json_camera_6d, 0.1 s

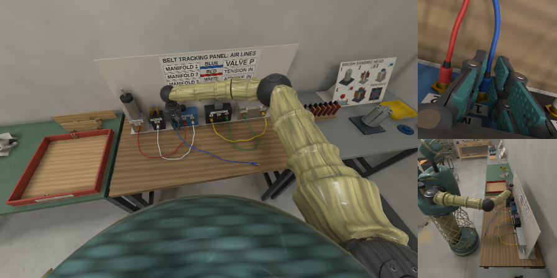R -196 -82 961, 0 60 80, -99 12 -9, 13. Base. Head -3 53. Camera 783, 0 -60 -80
{"arm": {"position": [-0.196, -0.082, 0.961], "rotation": [0.155, 0.790, -0.593, -0.988, 0.124, -0.094], "gripper": 0.013}, "base": [0.000, 0.000, 0.000], "head": [-0.049, 0.924]}

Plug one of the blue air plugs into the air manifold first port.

{"arm": {"position": [-0.196, -0.082, 0.960], "rotation": [0.154, 0.791, -0.591, -0.988, 0.123, -0.093], "gripper": 0.031}, "base": [0.000, 0.000, 0.000], "head": [-0.048, 0.924]}
